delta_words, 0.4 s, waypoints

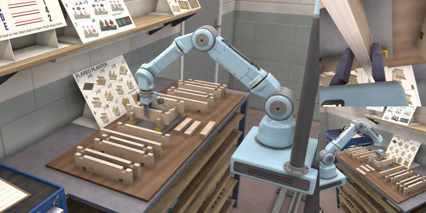R -63 704 1601, -1 100 0, -47 -1 -88, 34. Base. Camera 795, 0 39 92, 100 0 0

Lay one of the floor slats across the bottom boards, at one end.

R right 4 up 107 near 1 ccw 25 open 5 B500500500
